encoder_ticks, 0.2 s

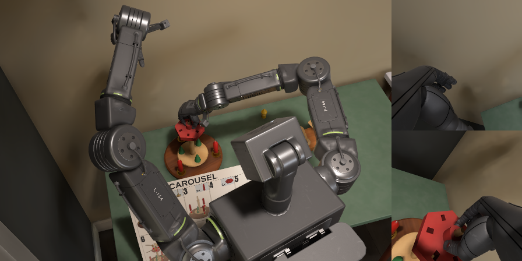R joints 96 31 -105 101 67 -47 45, 551 -20 210, 1 2 -100, 80 59 2, 9, tips 14 24 104, 13 53 104, 5 38 52, -9 36 47, -18 35 43. L joints 145 16 -120 62 117 -77 38, 580 101 588, 0 0 -100, -100 0 0, 81, tips 13 10 103, 18 -89 104, 3 -90 105, -11 -90 102, -24 -88 86. Torso joints 724. Base. Camera -310 340 1439, 54 -24 -80, -48 -87 -6
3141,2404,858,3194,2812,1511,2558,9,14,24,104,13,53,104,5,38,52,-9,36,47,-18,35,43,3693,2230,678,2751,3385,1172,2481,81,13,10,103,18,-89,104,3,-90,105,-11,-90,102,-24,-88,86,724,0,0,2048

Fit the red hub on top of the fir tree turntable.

3126,2399,851,3186,2798,1520,2562,0,19,58,87,19,22,88,5,38,52,-9,36,47,-18,34,43,3690,2227,678,2744,3385,1171,2477,81,13,10,103,18,-89,104,3,-90,105,-11,-90,102,-24,-88,86,723,0,0,2048
